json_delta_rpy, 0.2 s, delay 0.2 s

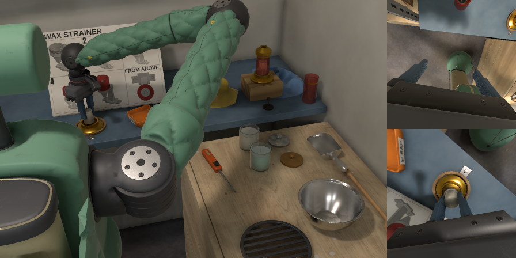R 677 -33 60, 0 -1 -100, -82 57 0, 28. L 458 280 301, 0 0 -100, 0 -100 0, 110. Base. Camera -597 -292 829, 82 -7 -56, -10 -99 -4

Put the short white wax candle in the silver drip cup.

{"right": {"position": {"x": 0.1, "y": -0.1, "z": 0.7}, "grip": 0.55}}
